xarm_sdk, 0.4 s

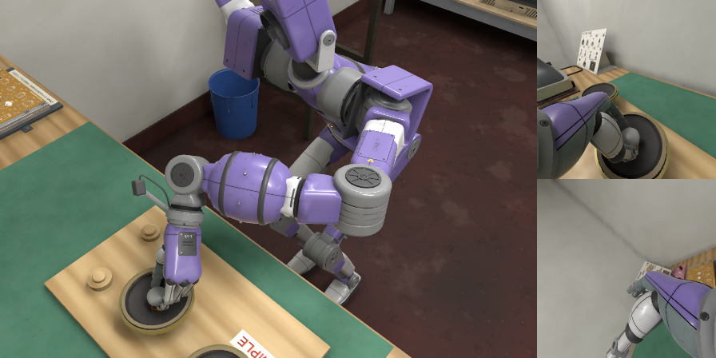R 468 -234 473, 89 45 -9, 44 -89 -4, 96, tips 15 -12 123, 21 106 124, 4 106 125, -13 107 122. L 689 155 84, 42 -18 -89, -39 -92 1, 20, tips 15 -21 125, 15 -68 125, 6 -44 68, -10 -41 61. Base. Camera 875 630 863, -48 -50 -72, -72 69 0
right.set_servo_cartesian([467.5, -233.7, 473.0, -156.7, -84.6, 3.2])
right.set_gripper_position(850)
right.move_thumb(14.9, -12.0, 123.1)
right.move_index(21.1, 105.6, 124.2)
right.move_middle(3.9, 106.3, 125.3)
right.move_ring(-12.6, 106.7, 121.6)
left.set_servo_cartesian([688.8, 154.7, 83.7, 179.7, -27.3, -22.6])
left.set_gripper_position(173)
left.move_thumb(14.5, -21.2, 124.7)
left.move_index(15.3, -67.7, 125.4)
left.move_middle(6.1, -43.8, 67.6)
left.move_ring(-9.8, -41.2, 60.7)
base.move(0.0, 0.0, 0.0)

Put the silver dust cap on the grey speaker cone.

right.set_servo_cartesian([467.6, -233.7, 473.0, -156.6, -84.7, 3.1])
left.set_servo_cartesian([689.3, 154.6, 67.6, 179.7, -27.4, -22.7])
left.set_gripper_position(39)
left.move_thumb(15.1, -27.5, 123.7)
left.move_index(15.8, -60.9, 124.7)
left.move_middle(6.0, -43.8, 67.6)
left.move_ring(-9.8, -41.2, 60.8)
base.move(-0.1, 0.1, 0.0)
